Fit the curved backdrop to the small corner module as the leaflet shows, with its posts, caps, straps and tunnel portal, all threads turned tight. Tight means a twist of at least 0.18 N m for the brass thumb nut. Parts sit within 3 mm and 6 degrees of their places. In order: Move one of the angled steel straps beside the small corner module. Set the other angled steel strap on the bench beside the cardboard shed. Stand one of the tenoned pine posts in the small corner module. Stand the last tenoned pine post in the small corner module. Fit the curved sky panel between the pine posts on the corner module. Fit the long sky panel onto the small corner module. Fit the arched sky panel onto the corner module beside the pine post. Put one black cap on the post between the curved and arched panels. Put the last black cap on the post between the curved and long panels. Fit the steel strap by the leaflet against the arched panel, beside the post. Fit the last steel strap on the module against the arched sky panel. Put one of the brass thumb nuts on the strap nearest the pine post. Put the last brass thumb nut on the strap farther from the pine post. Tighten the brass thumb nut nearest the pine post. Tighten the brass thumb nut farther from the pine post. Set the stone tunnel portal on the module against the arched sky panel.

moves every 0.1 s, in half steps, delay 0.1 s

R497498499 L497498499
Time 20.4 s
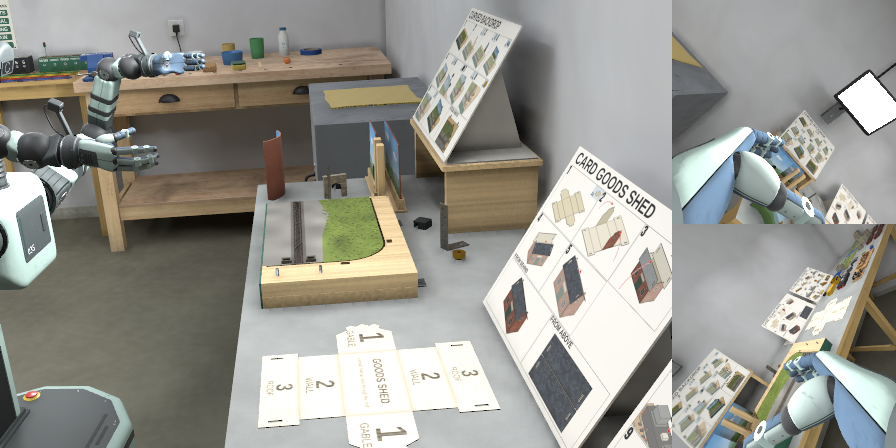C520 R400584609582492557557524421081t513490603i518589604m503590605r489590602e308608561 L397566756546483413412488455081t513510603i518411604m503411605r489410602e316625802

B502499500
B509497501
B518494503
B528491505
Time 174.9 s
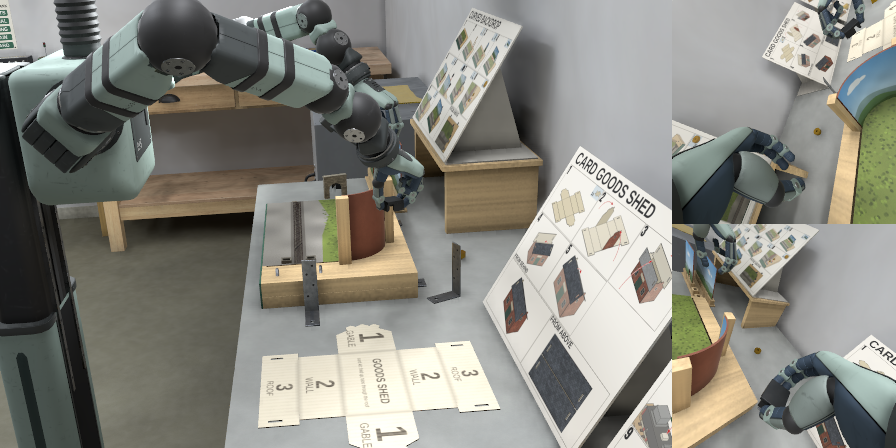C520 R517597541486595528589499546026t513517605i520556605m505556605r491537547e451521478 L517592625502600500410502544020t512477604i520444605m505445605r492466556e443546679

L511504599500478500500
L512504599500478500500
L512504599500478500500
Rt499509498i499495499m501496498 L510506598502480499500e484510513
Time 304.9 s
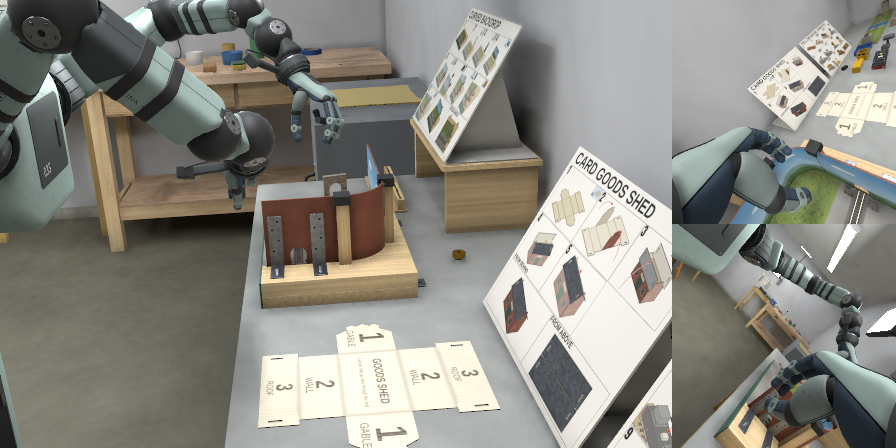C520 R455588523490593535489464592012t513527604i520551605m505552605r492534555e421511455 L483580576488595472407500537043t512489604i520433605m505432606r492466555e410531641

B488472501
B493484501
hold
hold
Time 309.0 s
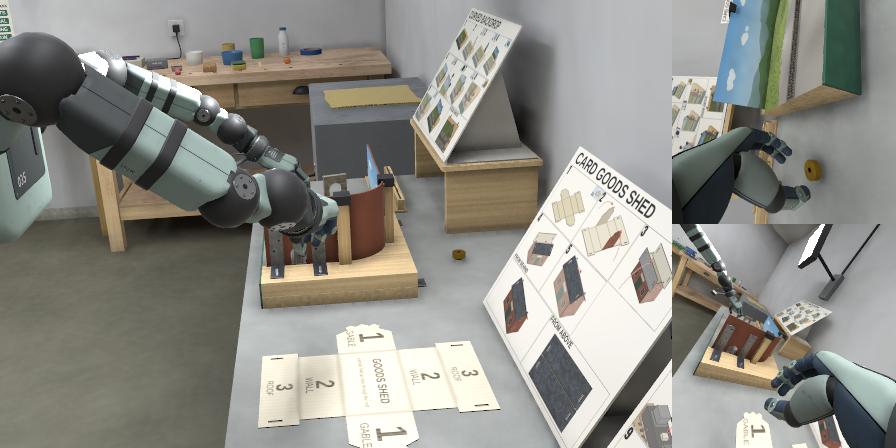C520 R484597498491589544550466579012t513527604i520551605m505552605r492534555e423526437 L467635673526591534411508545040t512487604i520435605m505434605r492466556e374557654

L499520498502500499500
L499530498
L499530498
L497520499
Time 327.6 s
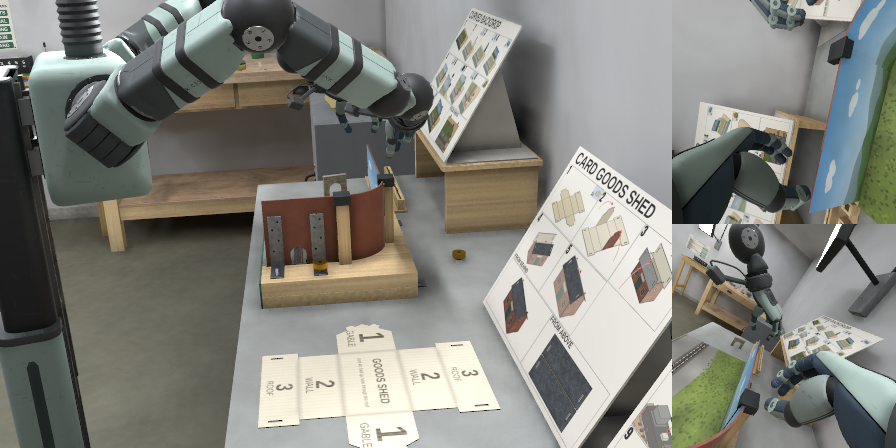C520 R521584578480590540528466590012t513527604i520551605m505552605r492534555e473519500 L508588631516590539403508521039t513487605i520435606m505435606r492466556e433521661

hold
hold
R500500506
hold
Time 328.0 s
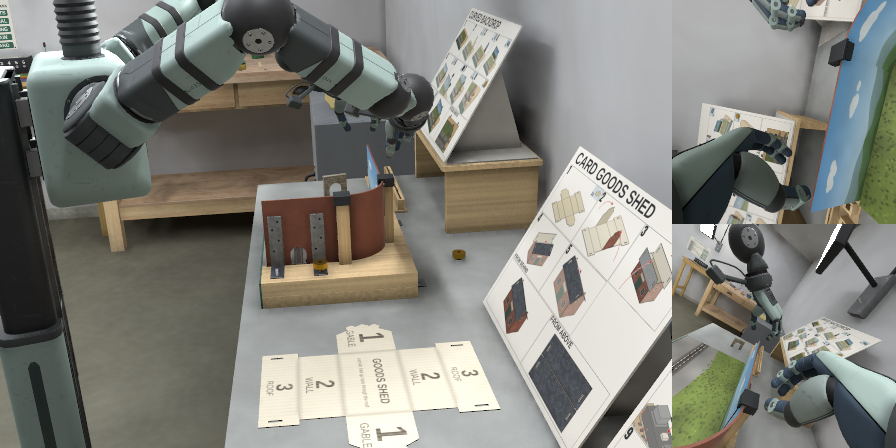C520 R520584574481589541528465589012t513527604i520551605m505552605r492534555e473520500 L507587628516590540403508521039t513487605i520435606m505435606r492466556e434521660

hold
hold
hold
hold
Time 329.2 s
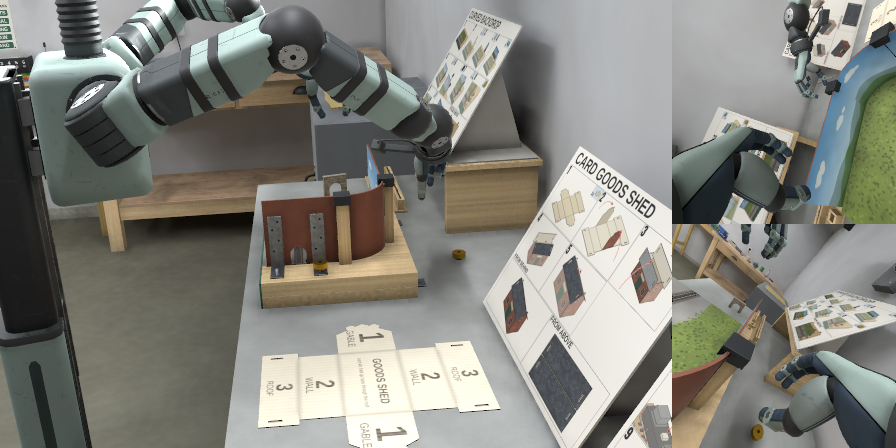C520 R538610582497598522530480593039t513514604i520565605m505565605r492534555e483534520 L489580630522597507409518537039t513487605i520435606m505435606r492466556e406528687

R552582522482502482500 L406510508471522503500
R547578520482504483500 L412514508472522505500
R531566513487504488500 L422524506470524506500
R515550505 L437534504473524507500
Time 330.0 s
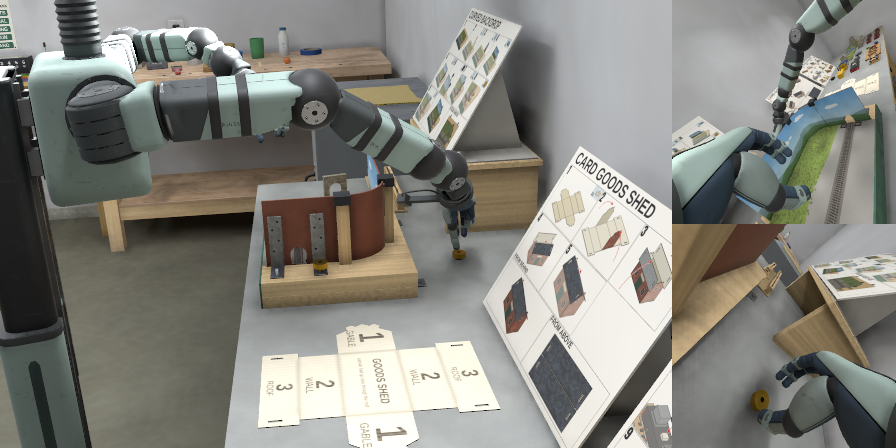C520 R552633587511599506530491595040t513513604i520565605m505566605r492534555e486553533 L460593632510591461423532555039t513487605i520435606m505435606r492466556e376552698

L497524499493506503500
hold
L497500497500500500500
hold
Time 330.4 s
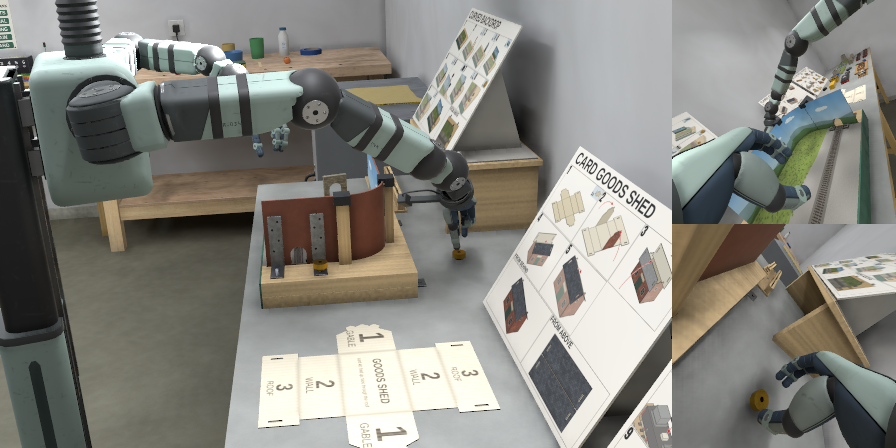C520 R552633587512599506530491595040t513513604i520565605m505566605r492534555e486553533 L460598632507589456425534556039t513487605i520435606m505435606r492466556e376553698

L499498498
hold
hold
R498500496 L500498496
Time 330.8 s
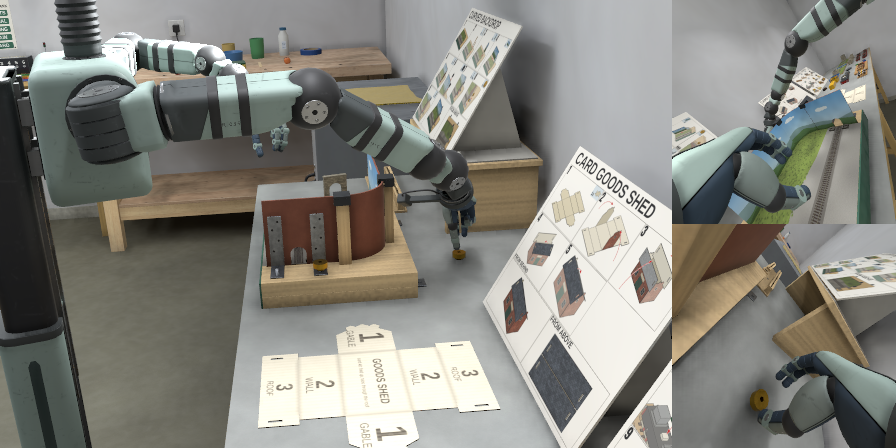C520 R552633587512599506530491595040t513513604i520565605m505566605r492534555e486553533 L460598632507589456425534556039t513487605i520435606m505435606r492466556e376553698

hold
R498498496 L500498496
hold
hold
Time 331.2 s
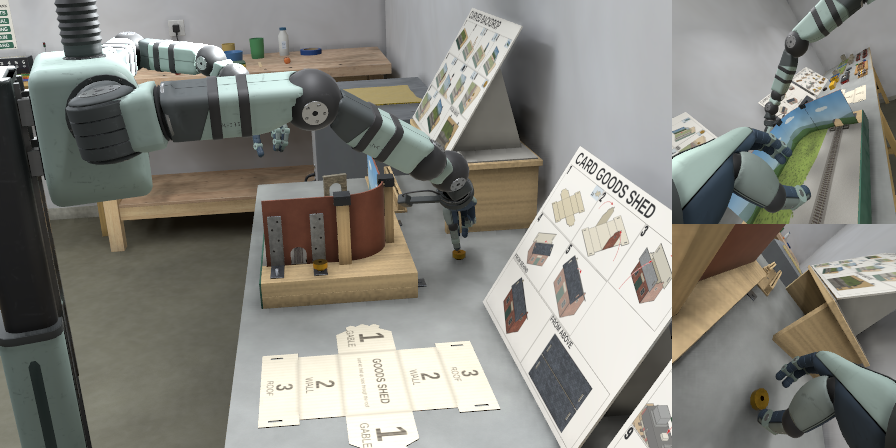C520 R552633586512599506530491595040t513513604i520565605m505566605r492534555e486553533 L460597631507589456425534556039t513487605i520435606m505435606r492466556e377552698

hold
R499514498
R500530500
R498536501
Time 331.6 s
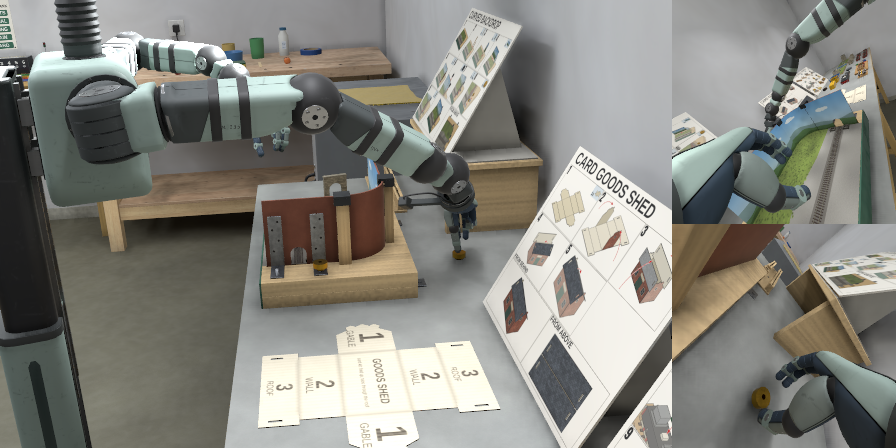C520 R553636586511599506530491595040t513513604i520565605m505566605r492534555e486557534 L460597631507589456425534556039t513487605i520435606m505435606r492466556e377552698

R497530499
R497516499500500500500
hold
hold
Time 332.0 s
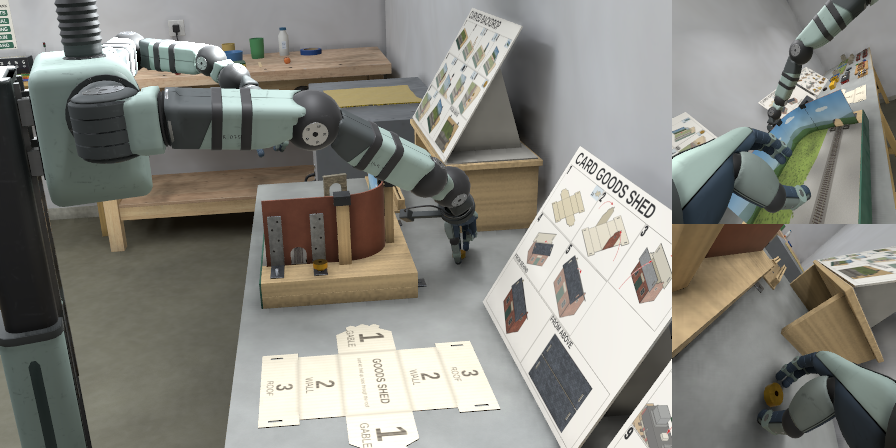C520 R553640587511599505530492595040t513513604i520565605m505566605r492534555e486561535 L460597631507589456425534556039t513487605i520435606m505435606r492466556e377552698

hold
Rt500502500i500498500m500498500
Rt500506500i500495500m500495500
hold
Rt500505500i500495500m500495500
Rt500504500i500495500m500495500
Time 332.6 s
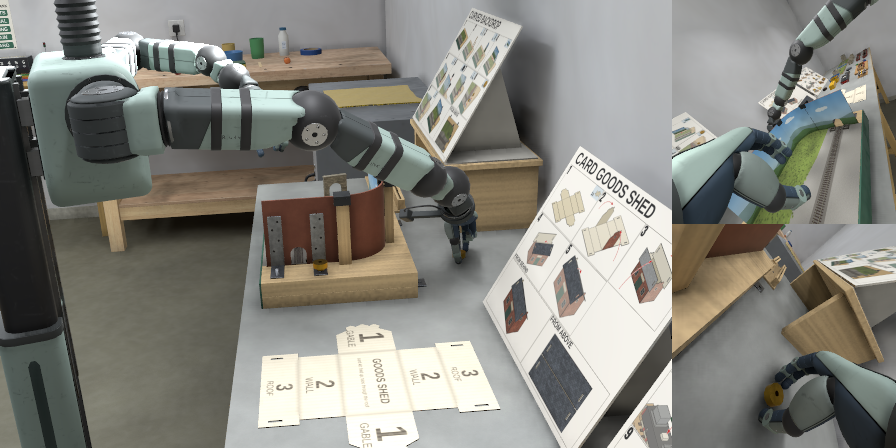C520 R553640587511599505530492595033t512516604i520561605m505561605r492534555e486562535 L460597631507589456425534556039t513487605i520435606m505435606r492466556e377552698

Rt500504500i500495500m500495500
Ri500495500m500495500
Rt500504500i500495500m500495500
Rt501505500i500495500m500495500
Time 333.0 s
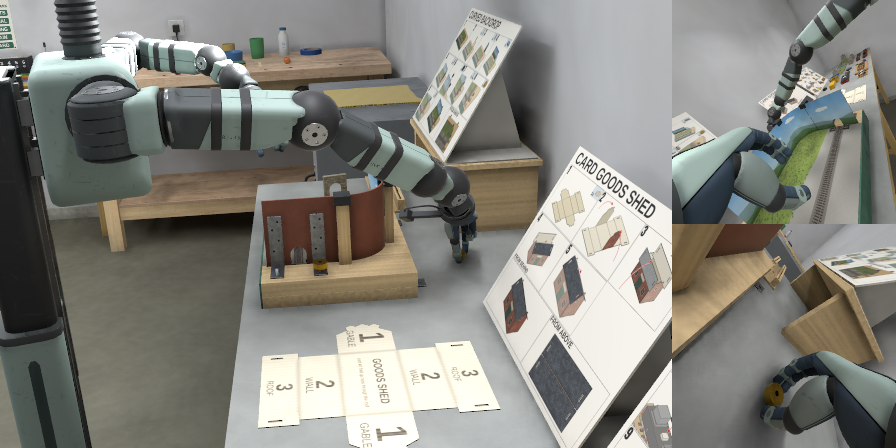C520 R553640587511599505530492595025t512518604i520555605m505556605r492534555e486562535 L460597631507589456425534556039t513487605i520435606m505435606r492466556e377552698

Ri500495500m500495500
Rt501500500i499500500m500495500
Rt501504499i499498499m500499499
Rt501508498i499496498m500498498r500500499
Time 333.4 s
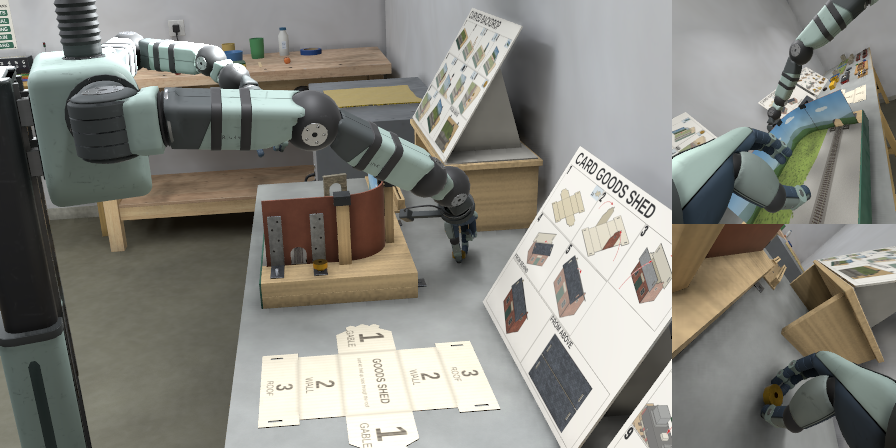C520 R553640587511599505530492595021t512519605i520553606m505551606r492534555e486562535 L460597631507589456425534556039t513487605i520435606m505435606r492466556e377552698

Rt501513497i499494498m500497498r500500498
Rt501514497i499494498m500496498
Rr500500498
Rm499496498r500500498
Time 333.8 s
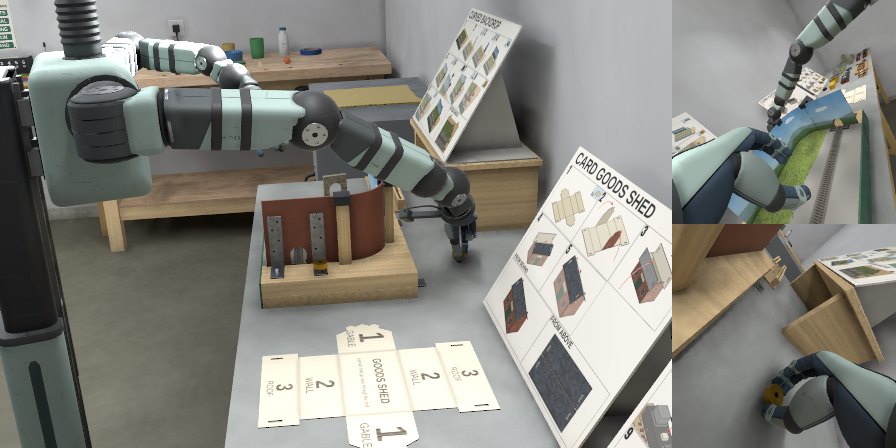C520 R553640587511599505530492595019t512520604i520553605m506552605r492534553e486562535 L460597631507589456425534556039t513487605i520435606m505435606r492466556e377552698

Ri499493498r500500498
Rr500500498
R497496497
R497478497m500496499r500500498
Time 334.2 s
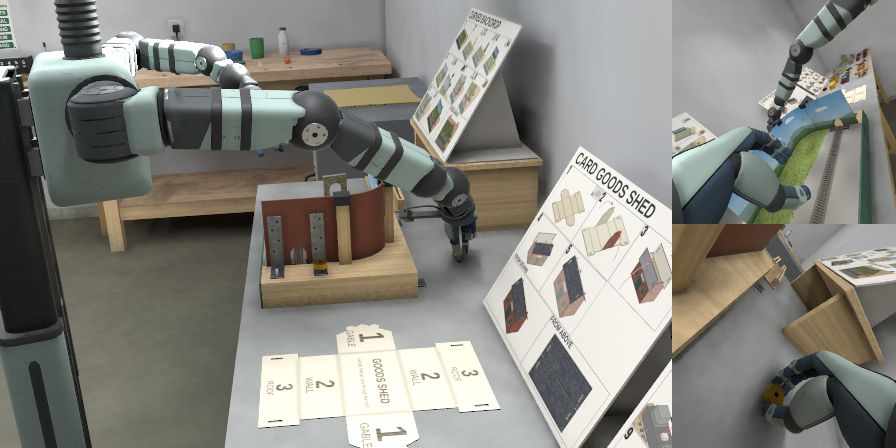C520 R553640587511599505530492595019t512521604i520553605m505551604r492534551e486561535 L460597631507589456425534556039t513487605i520435606m505435606r492466556e377552698

R499456498
R499432498
R497416497r500501498
R497414497
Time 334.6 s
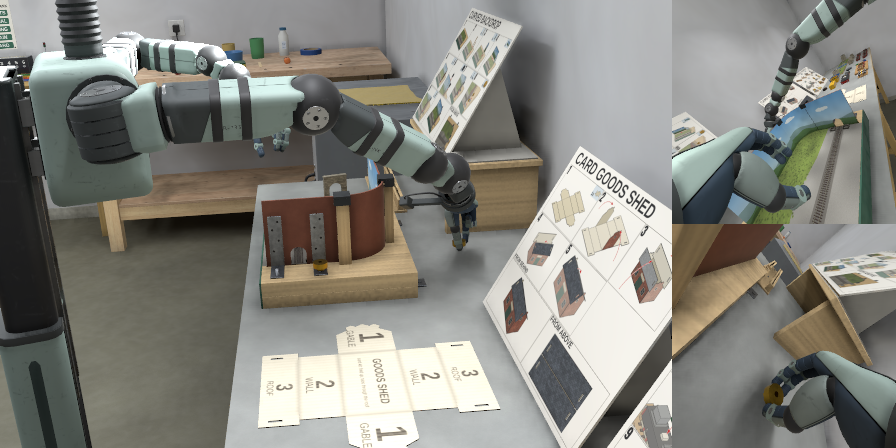C520 R553630587511599505530491595019t512521604i520553605m505551605r492534549e486549533 L460597631507589456425534556039t513487605i520435606m505435606r492466556e377552698

R497420497
R498436496
R499452498r500501499
R499474498
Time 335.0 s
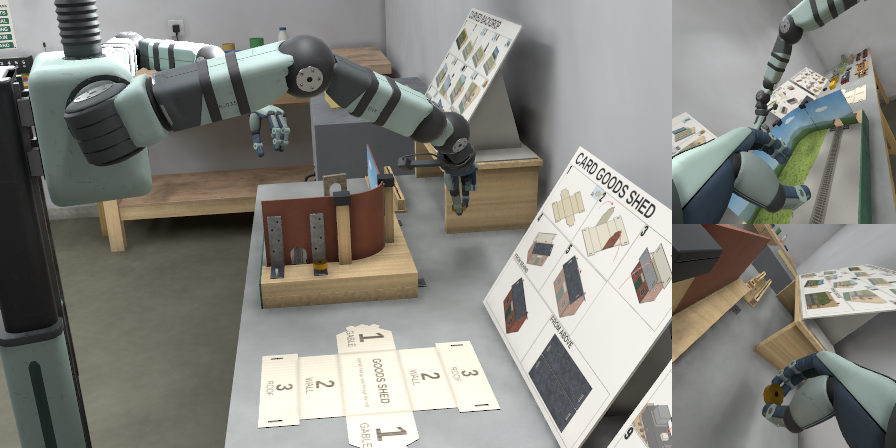C520 R553614587511599506530491595019t512521604i520553605m505551605r492535548e484538532 L460597631507589456425534556039t513487605i520435606m505435606r492466556e377552698

hold
hold
B499500499
B491501491
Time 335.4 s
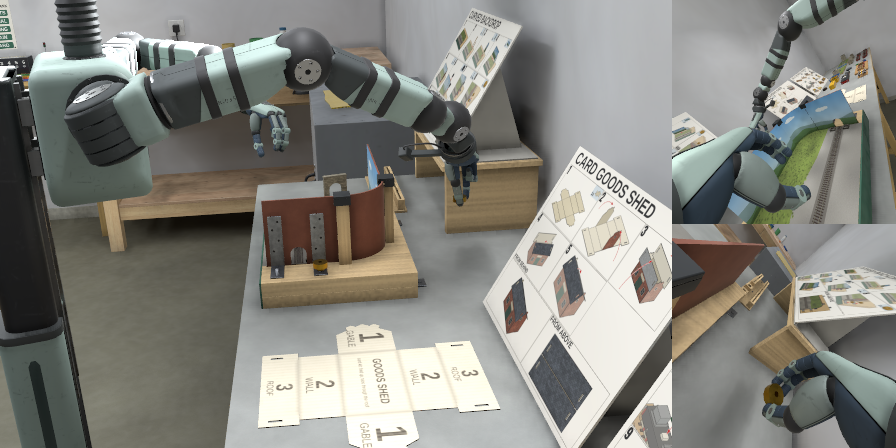C520 R553612587511599506530491595019t512521604i520553605m505551605r492536547e484538532 L460598631507589456425534556039t513487605i520435606m505435606r492466556e377552698

B477503475
B463506459
B453508448
R487490495 B447509443
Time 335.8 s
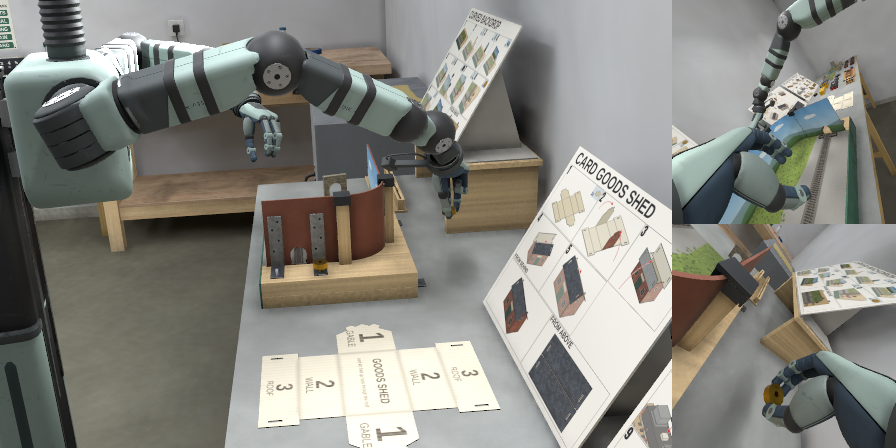C520 R540612565512599504541491591019t512521604i520553605m505551605r492536547e464537518 L452598620502589455432534565039t513487605i520435606m505435606r492466556e376553695

B448508445
B457507453
B471505467
B486502484
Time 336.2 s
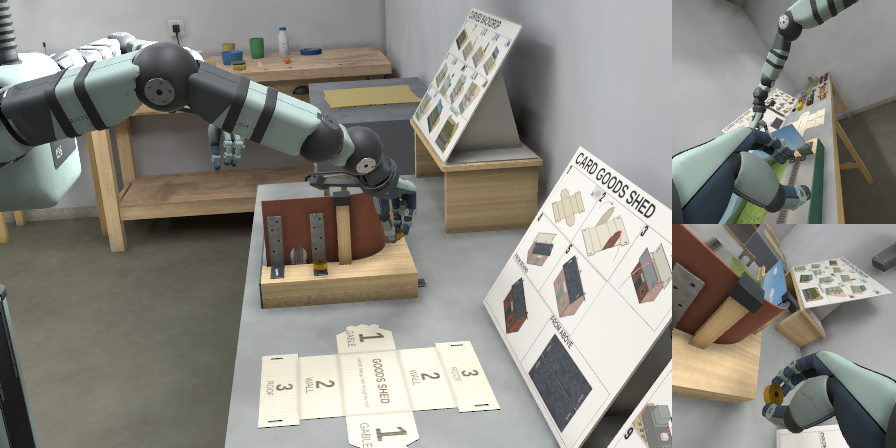C520 R516611539513599503554491584019t512521604i520553605m505551605r492536547e437539504 L438597606496590456442534574039t513487605i520435606m505435606r492466556e376552692

hold
hold
hold
hold
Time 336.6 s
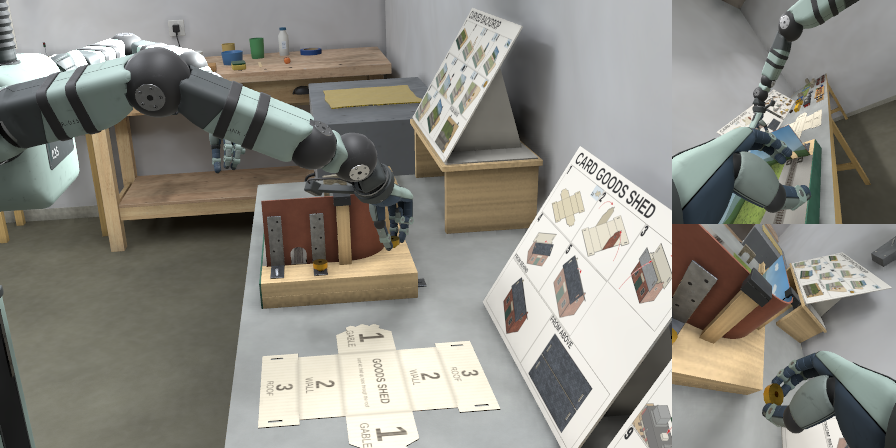C520 R518613539512599503554491584019t512521604i520553605m505551605r492536547e437539504 L440598606495589455442534574039t513487605i520435606m505435606r492466556e376552692

hold
hold
hold
hold
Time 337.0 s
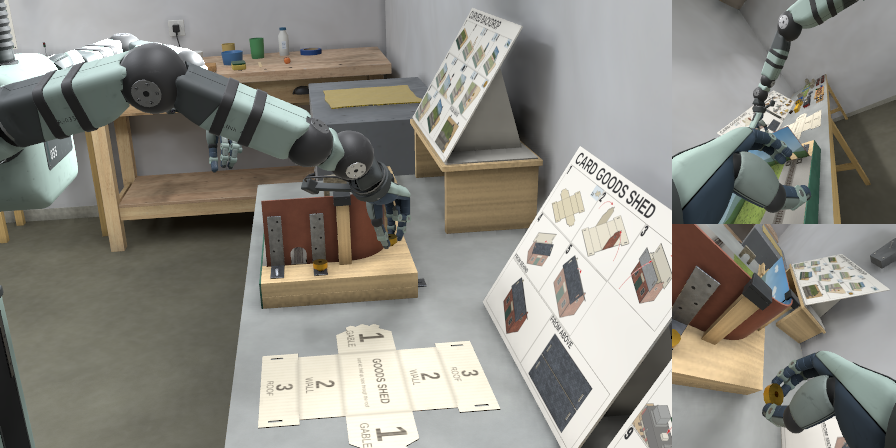C520 R516612538512599503554491584019t512521604i520553605m505551605r492536547e436538504 L439597606496589455442534574039t513487605i520435606m505435606r492466556e376552692

hold
R480500504500508500500
R456502509500518500500
R439502514500526500500
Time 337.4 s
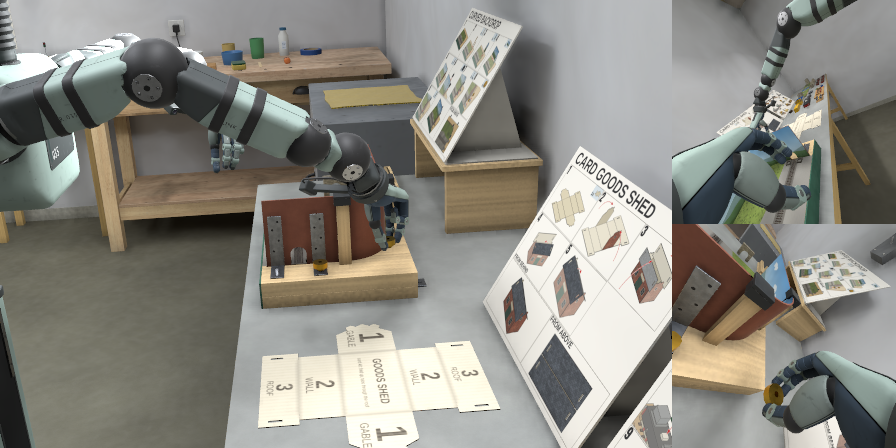C520 R513613540512599502560491580019t512521604i520553605m505551605r492536547e434532504 L439598606495589456442534574039t513487605i520435606m505435606r492466556e376552692

R429506516501532502500
R424508516501534502500
R423510517501534502500
R423510517501534502500
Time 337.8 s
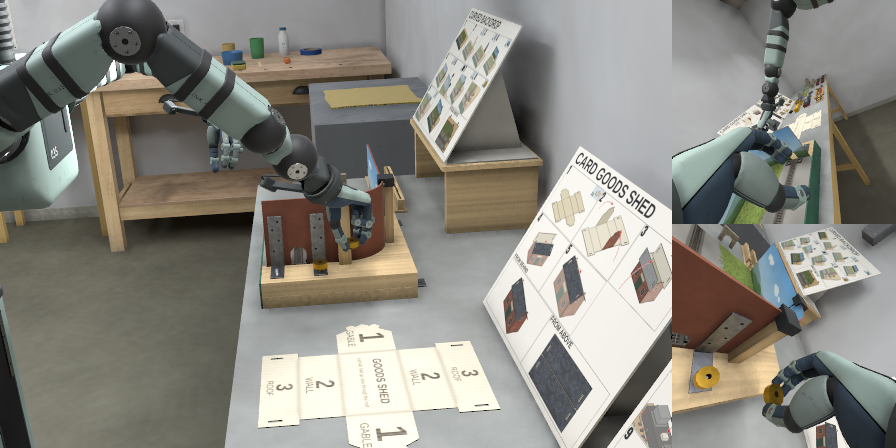C520 R497615544512599500578491562019t512521604i520553605m505551605r492536547e429519507 L439597606496589455442534574039t513487605i520435606m505435606r492466556e376552692

R421510519501536502500
R421510519501536502500
R421510517501534502500
R424508516500534500500
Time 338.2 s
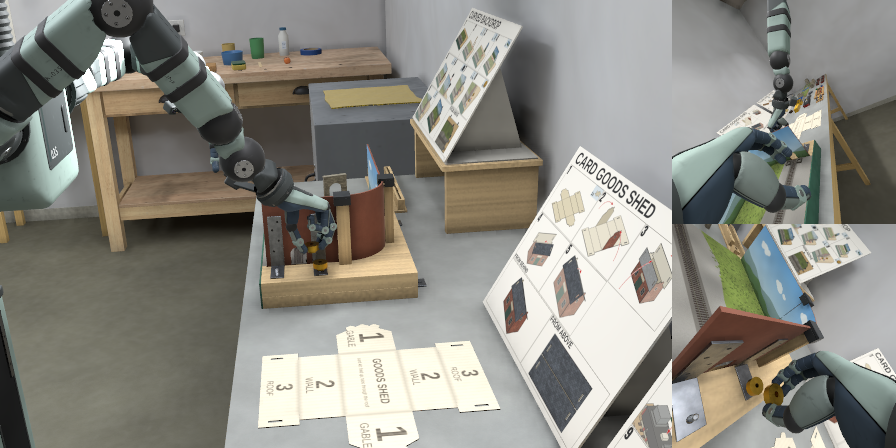C520 R480617548510599497592492539019t512521604i520553605m505551605r492536547e424512515 L439597606495589455442534574039t513487605i520435606m505435606r492466556e376552692

R433510515500532500500
R453516511503522501500
R474520504503512501500
R488518498500506500500
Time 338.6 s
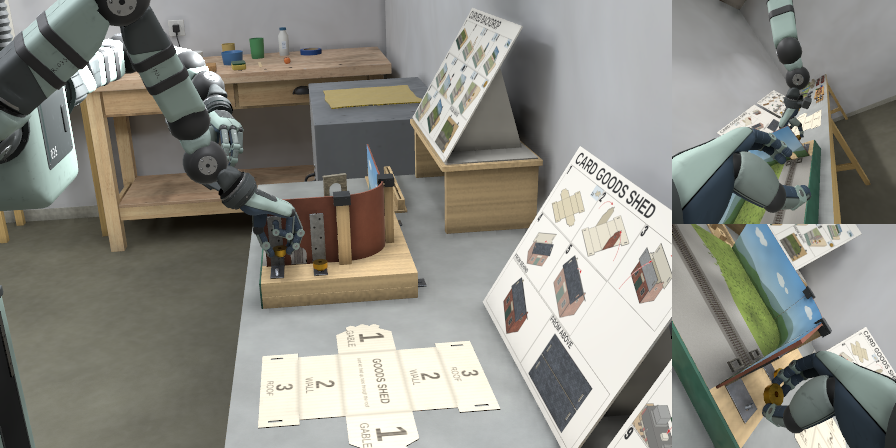C520 R469620551510599496597491523019t512521604i520553605m505551605r492536547e423512524 L439597606496589455442534574039t513487605i520435606m505435606r492466556e376552692

R493512499
R496504500
R496502500
R496500500500502500500
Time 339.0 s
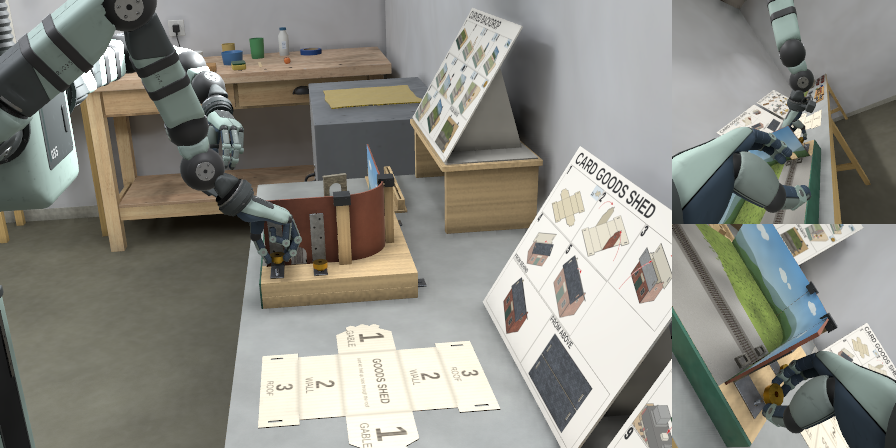C520 R469622551510599496597491522019t512521604i520553605m505551605r492536547e424513526 L439598606495589455442534574039t513487605i520435606m505435606r492466556e376552692

hold
hold
hold
hold
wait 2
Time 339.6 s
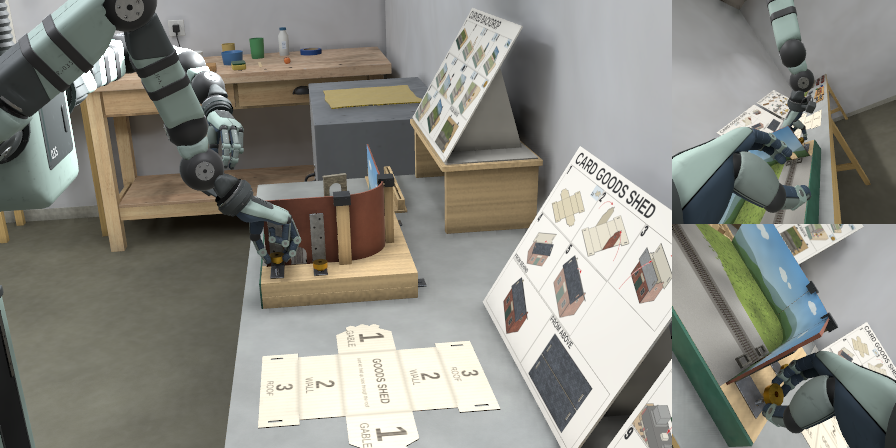C520 R469622551510599496597491521019t512521604i520553605m505551605r492536547e423513526 L439597606495589455442534574039t513487605i520435606m505435606r492466556e376552692

R498504496
R498508494
R498510494i498492498m501497499r500501500
R497508497
hold
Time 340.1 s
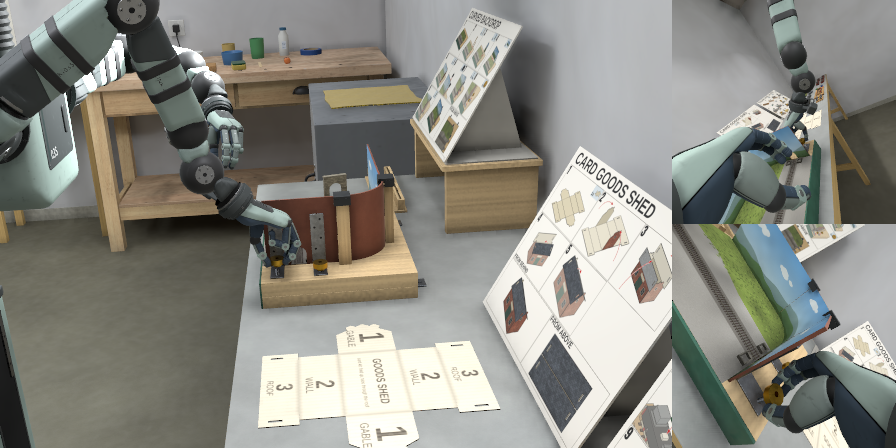C520 R469624550510599496597491521019t512521604i520553605m505551605r492536547e425514527 L439597606496589455442534574039t513487605i520435606m505435606r492466556e376552692

hold
hold
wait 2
R498500496
R498502496
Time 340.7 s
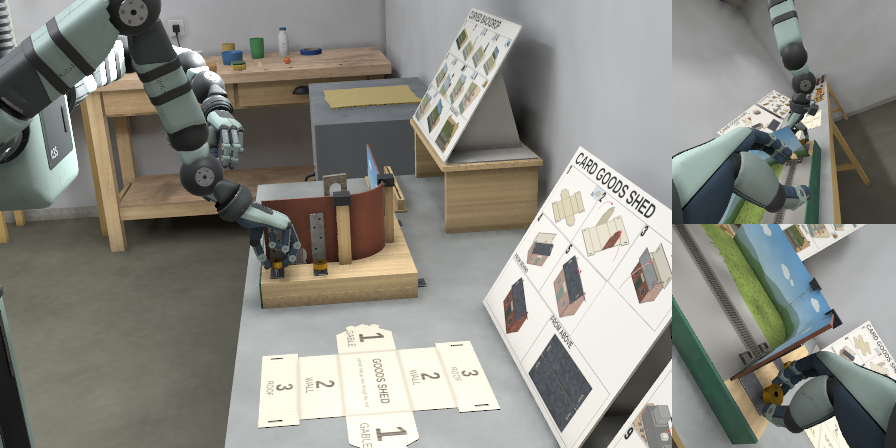C520 R468625550510599496597491521019t512521604i520553606m506551605r492536547e425515527 L439597606496589455442534574039t513487605i520435606m505435606r492466556e376552692

hold
R497502499
R497502499
R497502499
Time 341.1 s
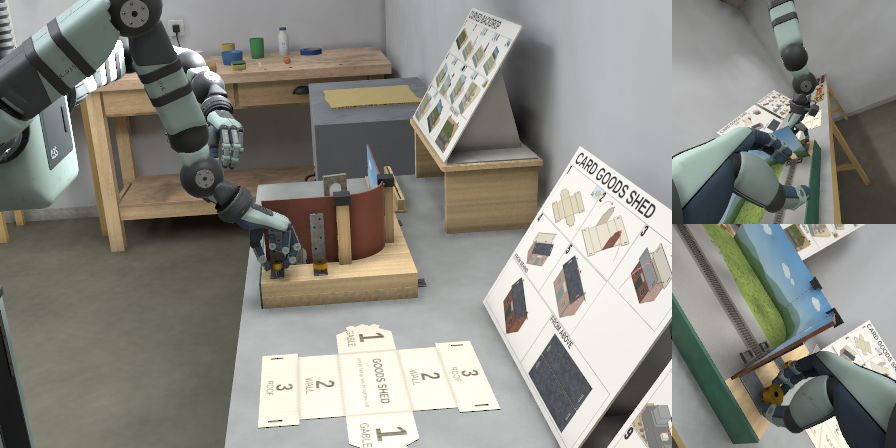C520 R468625550510599496597491521019t512521604i520553606m506551605r492536547e425515527 L439597606496589455442534574039t513487605i520435606m505435606r492466556e376552692

R499502498
hold
hold
hold
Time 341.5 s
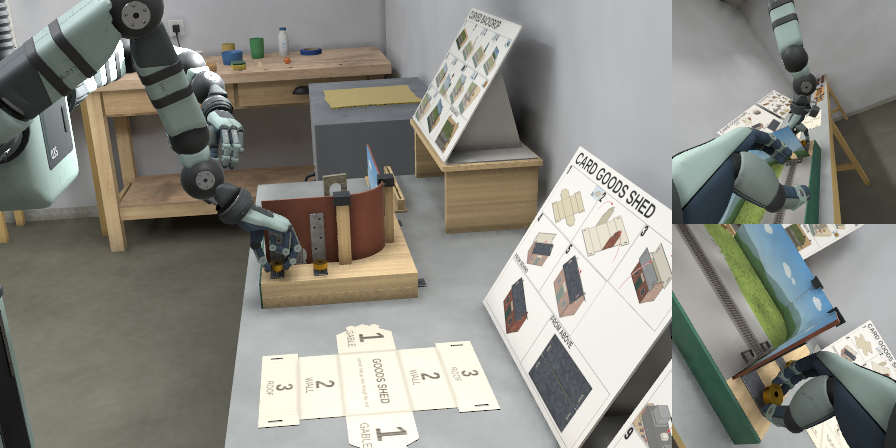C520 R469626550510599496597491521019t512521604i520553606m506551605r492536547e425516527 L439597606496589455442534574039t513487605i520435606m505435606r492466556e376552692

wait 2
R497502497
R497504497
R497504499
R499502498
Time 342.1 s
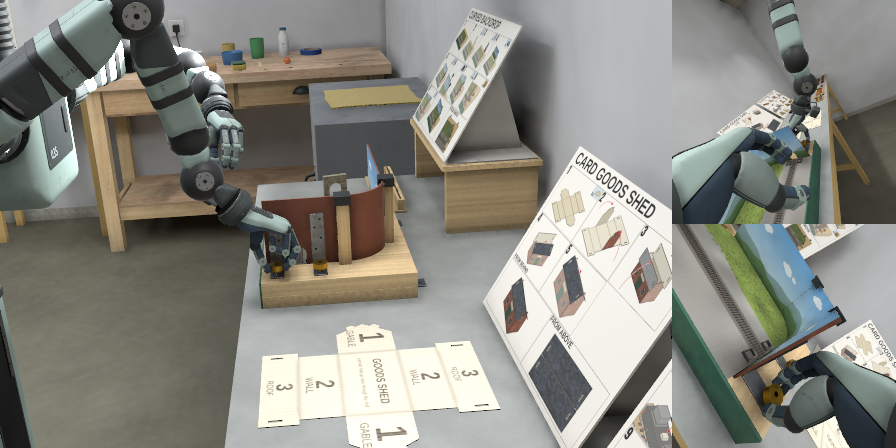C520 R468626550510599496597491521019t512521604i520553606m506551605r492536547e426516527 L439597606496589455442534574039t513487605i520435606m505435606r492466556e376552692

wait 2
Rt501506499i500496499m500498500
Rt500499500i500499500m500499500
Ri500501500m500501500
hold
Rt500500499i500501500m500502500
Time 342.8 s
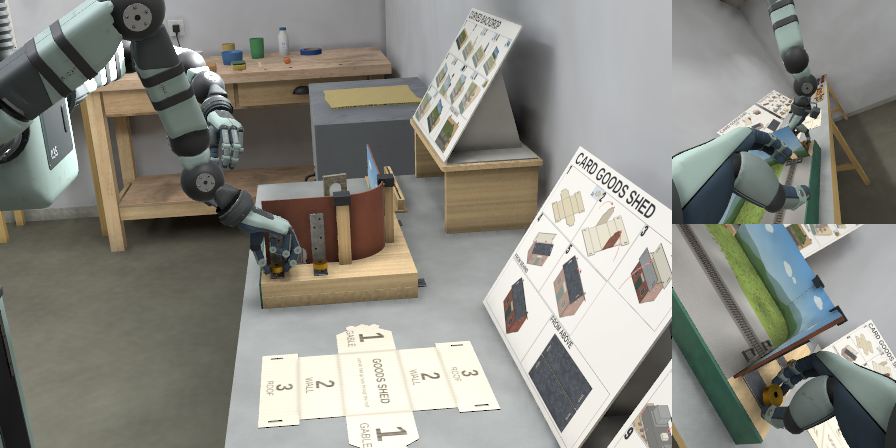C520 R469627550510599496597491521023t512518604i520554606m506553605r492536547e426516527 L439598606495589455442534574039t513487605i520435606m505435606r492466556e376552692

Rt500499500i500502500m500502500
Rt500495500i500505500m500506500
Rt501492500i500510500m500511500r500499504
Rt501493500i500510500m500511500r500497505
Rt501497500r500498506
Rt500501500r500499505
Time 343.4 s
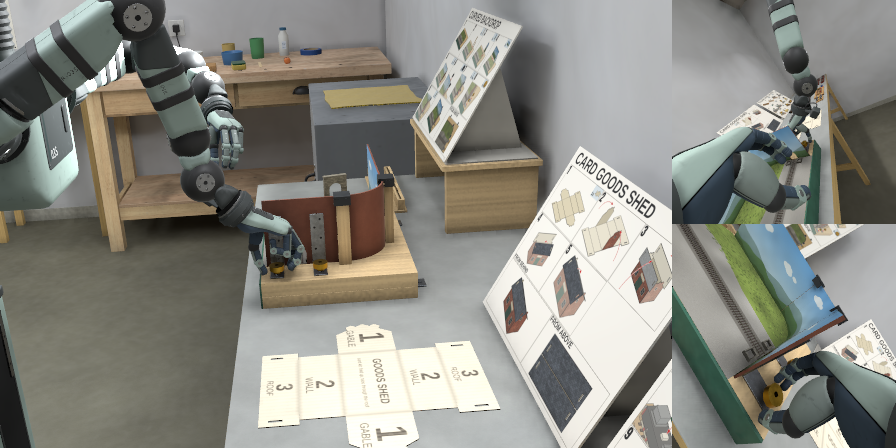C520 R469627550510599496597491521039t512512604i520564606m506563605r492534551e426516527 L439597606495589455442534574039t513487605i520435606m505435606r492466556e376552692

hold
Rr500500502
hold
R497490499r500500501
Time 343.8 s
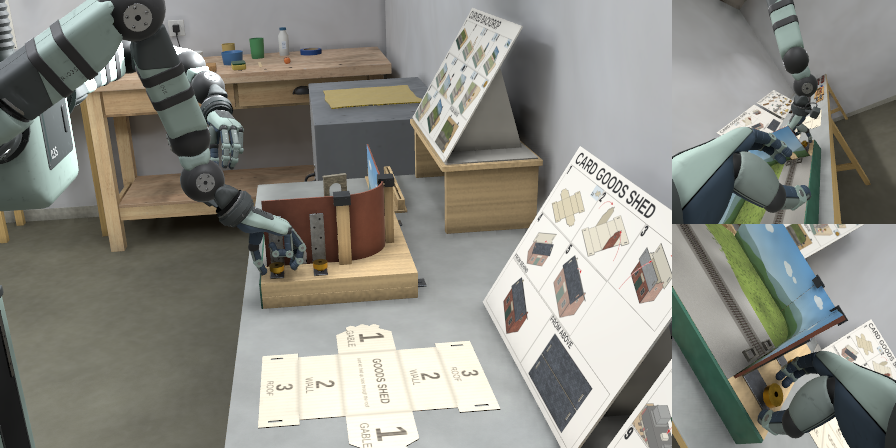C520 R469627550510599496597491521040t512513604i520566606m506565605r492534555e426516527 L439597606496589455442534574039t513487605i520435606m505435606r492466556e376552692

R497478499
R499476498
hold
R497496499
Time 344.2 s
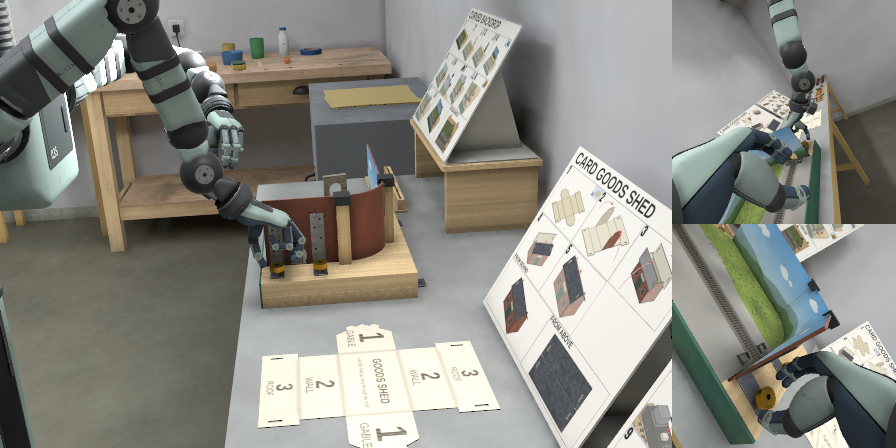C520 R469623550510599496597491521040t512513604i520566606m506565605r492534555e424514526 L439597606496589455442534574039t513487605i520435606m505435606r492466556e376552692

hold
hold
R502486495500494500500t500503500i500497499m499497500
R509474490502486499500t501504500m499498499
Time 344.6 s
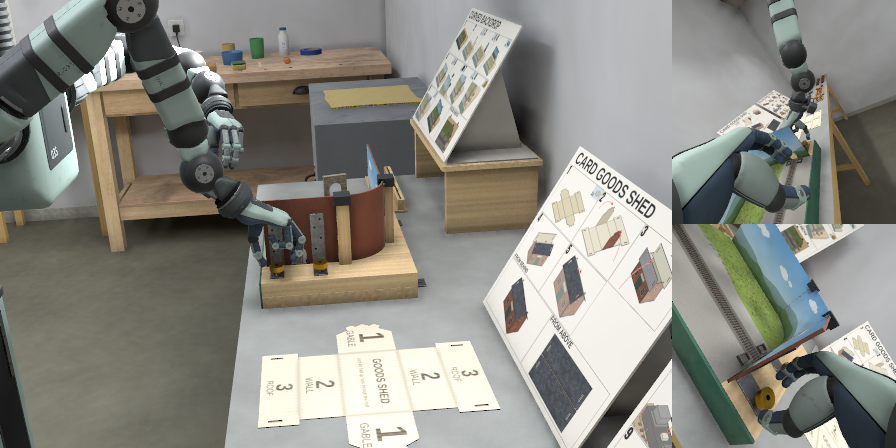C520 R469622550510599496597491523039t512514604i520565606m506565605r492534556e424513525 L439598606495589455442534574039t513487605i520435606m505435606r492466556e376552692

R514480488503478501500t500501500i500498500m500499500
R521490483503470501500t500501500m500499500
R525496483504466498500t500505500i500497500m500497500r500500499
R527498482504466498500t500501500i500499500m500499500r500499500
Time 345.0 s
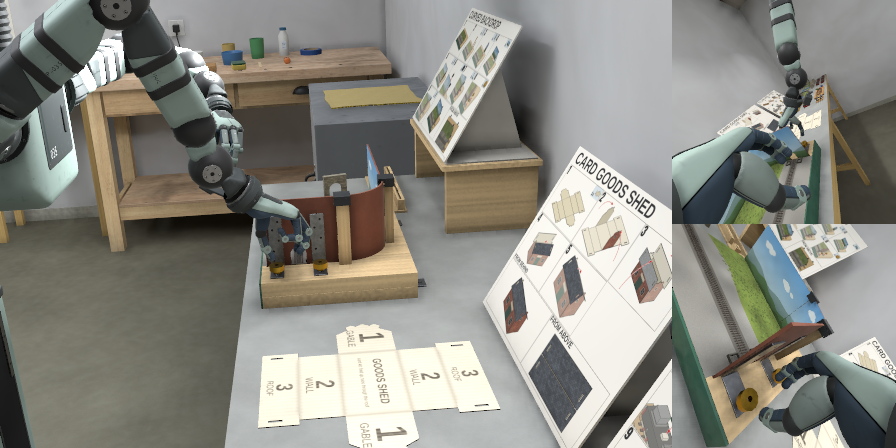C520 R473619548510599500590491543034t513516604i520563606m505563605r492534555e424512512 L439597606496589455442534574039t513487605i520435606m505435606r492466556e376552692

R525496483504466500500
R524496484504464500500t500498500i500501500
R525496483502464499500
R527496482502466499500r500501500
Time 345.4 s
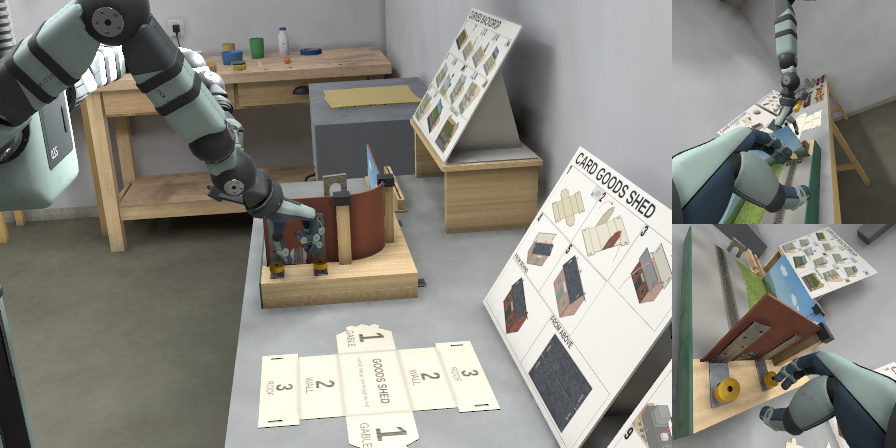C520 R480619544509599505575490565033t513516604i520562605m505562605r492533556e426516502 L439597606496589455442534574039t513487605i520435606m505435606r492466556e376552692

R525496481504466500500
R525496481504464500500
R525496483503466501500
R525496483503466501500
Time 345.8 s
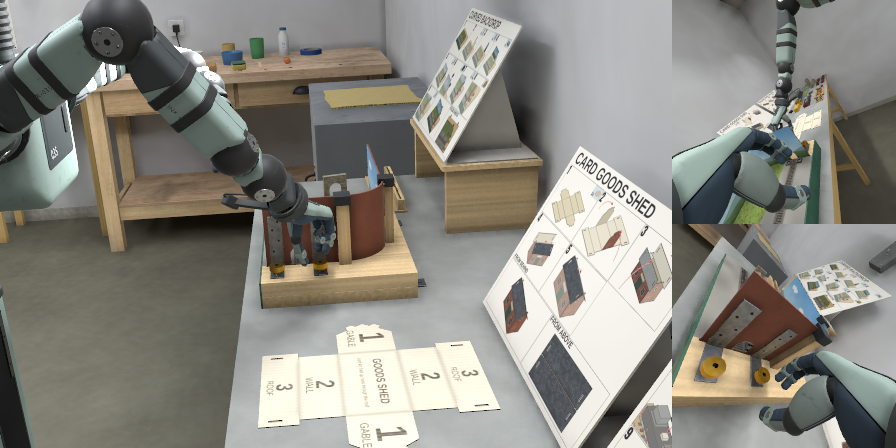C520 R486618541507599509556489582034t513516604i520562605m505562605r492534555e429522497 L439597606496589456442534574039t513487605i520435606m505435606r492466556e376552692

R526496485503466503500
R526496485503466503500
R524496486503466501500
R521500487503466501500
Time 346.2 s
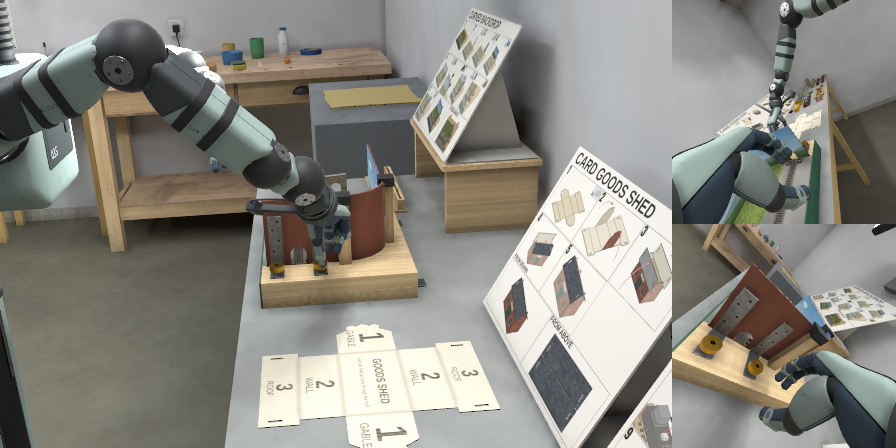C520 R492618538502599512532488594034t513516604i520562605m505562605r492534555e432531495 L439597606496589456442534574039t513487605i520435606m505435606r492466556e376552692

R515508494503466503500
R508514499503466503500
R503520503503466501500
R499524507501470502500
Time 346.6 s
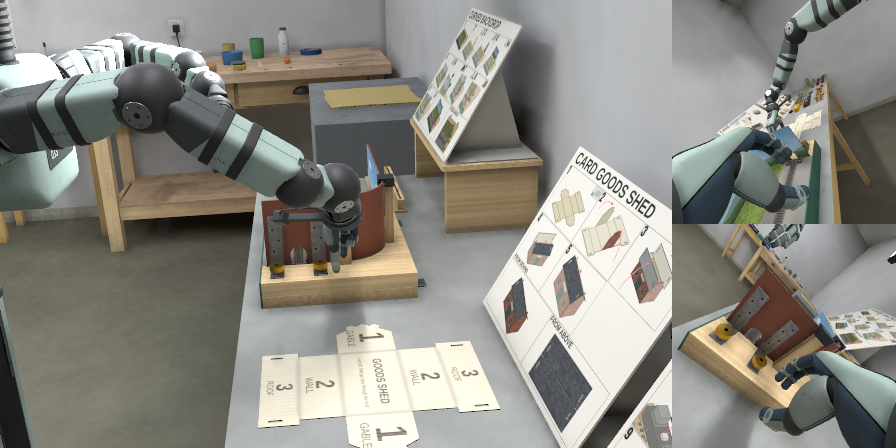C520 R495621537497599514507486599034t513516604i520562605m505562605r492534555e436546495 L439597606496589456442534574039t513487605i520435606m505435606r492466556e376552692

R496526506501480502500
R497526503500490500500
R496520502500496500500
R496512500500498500500
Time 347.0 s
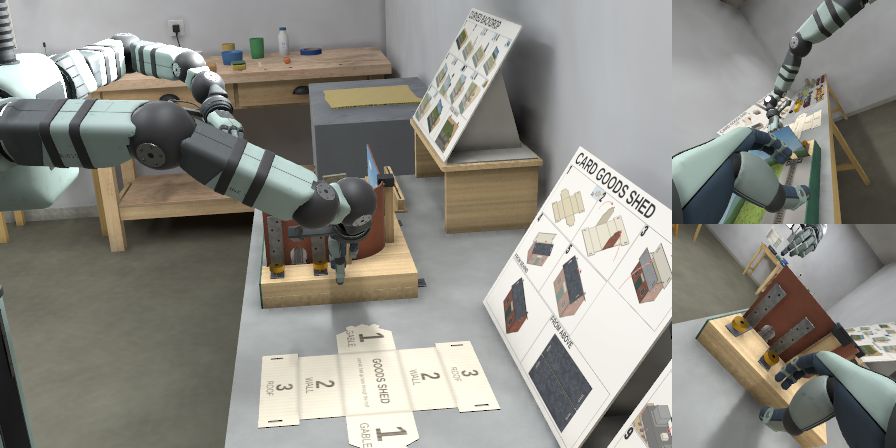C520 R495626538494599513497486599034t513516604i520562605m505562605r492534555e438557497 L439597606496589456442534574039t513487605i520435606m505435606r492466556e376552692

R497506499
hold
hold
R496498500
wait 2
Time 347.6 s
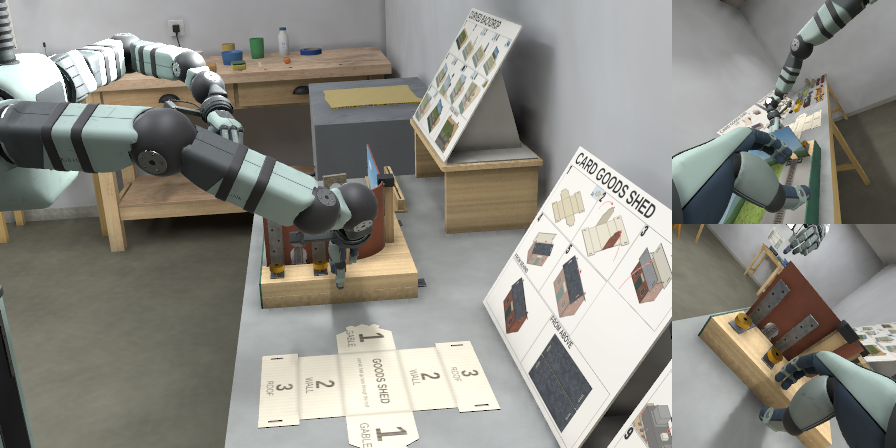C520 R495627538494599513496487599034t513516604i520562605m505562605r492534555e438558497 L439597606496589455442534574039t513487605i520435606m505435606r492466556e376552692

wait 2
R497498514502498499500
R494498528
R479500522500498500500
R462498507
